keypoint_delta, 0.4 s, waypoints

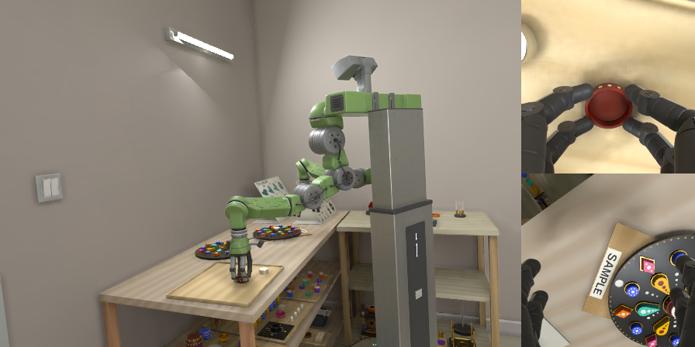R 225 378 1966, 0 100 0, -80 0 -60, 126, tips 18 -74 147, 18 74 147, -18 74 147, -18 -74 147. L -102 472 1298, 0 100 0, -23 0 -97, 29, tips 19 23 146, 18 -22 146, -18 -22 145, -18 23 146. Base. Camera 497, -1 7 100, 100 7 0

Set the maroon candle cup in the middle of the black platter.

R501499500499501500499500500 L500486502503500515497500485t500489497i500516495m500514496r500484495 B501500500
